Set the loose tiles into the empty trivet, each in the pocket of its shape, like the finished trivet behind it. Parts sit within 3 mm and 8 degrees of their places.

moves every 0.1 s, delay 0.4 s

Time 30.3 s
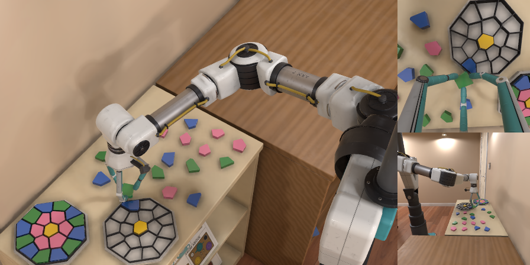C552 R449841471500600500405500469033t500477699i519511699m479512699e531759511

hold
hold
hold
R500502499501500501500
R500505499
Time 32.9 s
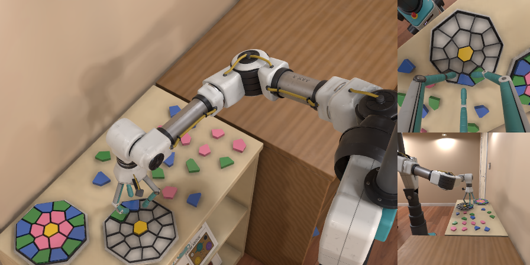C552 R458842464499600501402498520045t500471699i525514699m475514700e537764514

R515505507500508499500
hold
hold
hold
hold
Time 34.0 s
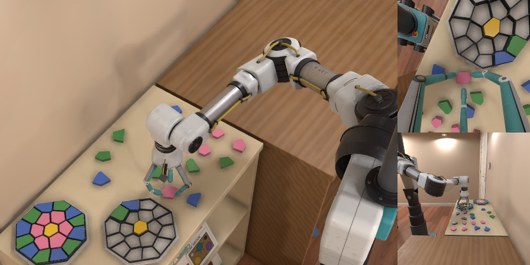C552 R479845477500600500418500557045t500471699i525514699m475515700e556767526

Rt500504500i496498500m504497500
Rt500504500i496498500m504498500
Rt500504500m501500500
Rt500503499i496497498m505497498
Rt500506498i491494497m511494496
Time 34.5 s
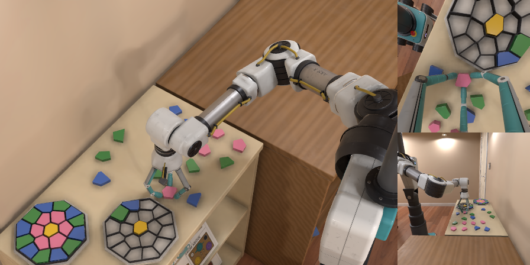C552 R479849477500600500417500556037t500475699i522513699m478512700e557769525

R500498499t500506498
R500493498500498500500
R499487497500495500500i491495497m509495497
R497481494500487500500
R494480490500477500500e490486501
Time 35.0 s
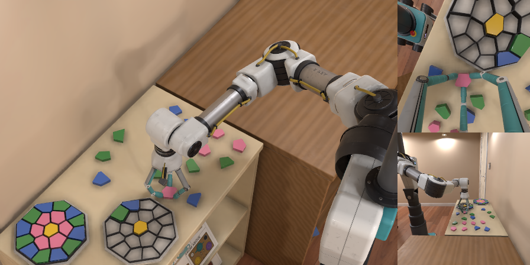C552 R479849477500600500417500556033t500477699i520511699m480511699e557769525

R491483486500466500500e485485498
R488488483501458500500e481487495
R488494481501453500500e481490493
R487497481500451500500t500507498i490495497m509494497
R487498481500450499500t500508498i488494497m511493497
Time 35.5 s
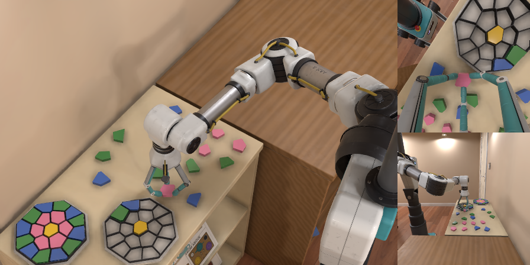C552 R478843475500600500409500541033t500477699i520511699m481511699e555766526

R487499481500450499500t500509497i487493496m512492496
R487499480500449500500t500510497i487493496m513492496
R487499481500450500500
R486499481500450500500i487492496e481490489
R487499481500452500500
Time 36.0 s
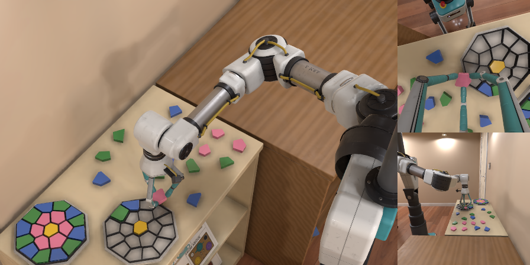C552 R472841468500600500404500472033t500477699i519511699m480511699e546762522

R489500483500457500500
R491500486500464500500
R494501490500476500500
R496500494500486501500t500506499i492494498m509496498
R499500497500494501500
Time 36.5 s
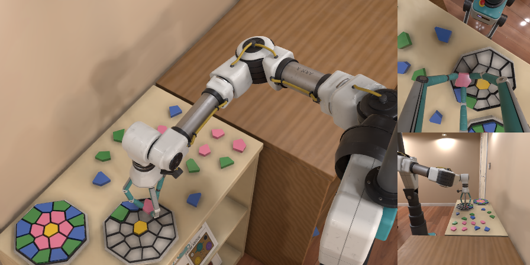C552 R466842460501600500448501414032t500477699i519512699m480511699e538758517

hold
Ri490495497
hold
hold
R500501499501501499500
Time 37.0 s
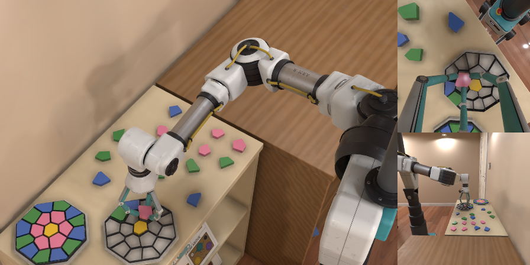C552 R464842457500600500475500403033t500477699i520511699m481511699e534757514

R500504499501502499500
R500506499
R500506499501501499500t500504499i493496498m507496498
R500504499t500502499i498499499m502499499
Rt500499500i501500500m499500500
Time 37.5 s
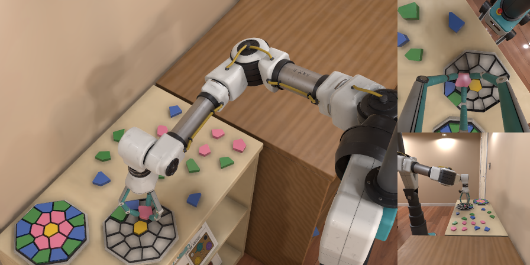C552 R464843457500600501475501403033t500477699i520512699m481511699e534757514

Rt500499500i501501500m499501500
Rt500498500i501501500m499501500
Rt500498500i502501500m498501500
Rm498501500
Rm498501500
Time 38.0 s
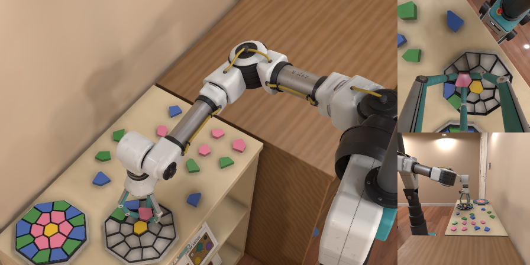C552 R464845457501600502474502403035t500476699i521512699m479512699e533758513

Rt500499500
hold
Rt500499501
hold
Rt500499500i502501500m499501500
R501496499t500499500
R501493500500501500500
R502490507500503500500
R504490517500506500500
R507492534500510501500
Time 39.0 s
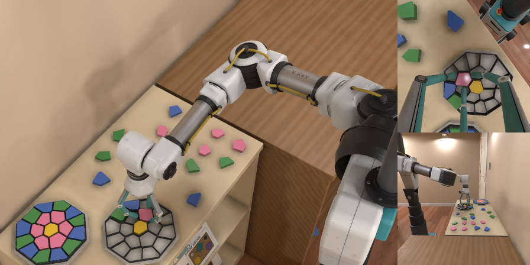C552 R464845457501600502474502404043t500472699i524514699m476514700e533758513

R510495549499515501500e530493526
R513498562499519501500e538494530
R513501567499521501500e539495528
R513505561500519501500e535498523
R510507551500516501500
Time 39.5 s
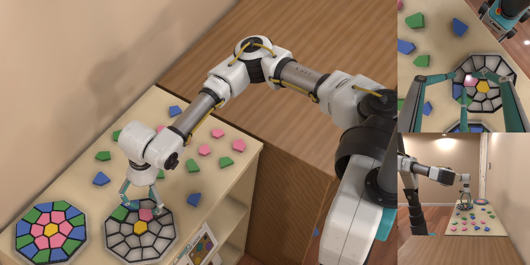C552 R465842464501600501466502406044t500472700i525515700m476514700e536757516

R507507533500510500500
R504505519500506500500
R502503507
hold
hold
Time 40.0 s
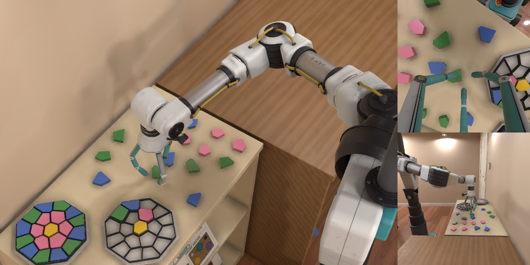C552 R470844490500600500442500419044t500472700i525515700m476514700e551755528

hold
R500503498
R500507498501500500500
R500509499
R500508499t500503500i498498500m502498500
R500505499t500505500i496497500m504497500
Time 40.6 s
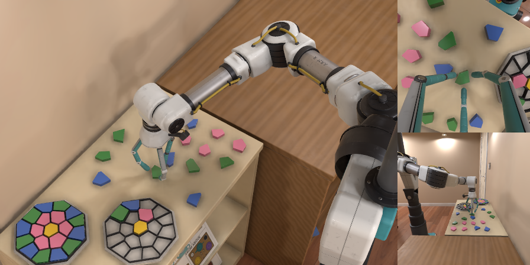C552 R470845494500600500439500421044t500472700i525515700m476514700e554756529

R501503498t500505500m504497500
Rt500505500i496498500m504498500
Rt500504500i496498500m504498500
Rt500503499i496498499m504498499
Rt500507498i492495497m509495497
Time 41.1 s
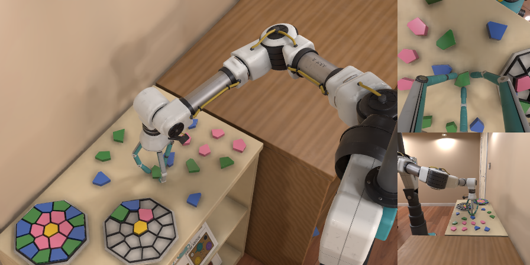C552 R470849494500600500439500421037t500476700i522512699m478512700e553757528

Rt500508497i491494496m510494496
R500498499i491494497
R500492497500498500500m509493497
R499486492500495500500t500508498i491494497
R497480480500487500500
R494479466500478500500i490494497m510493497
R491483450501468500500
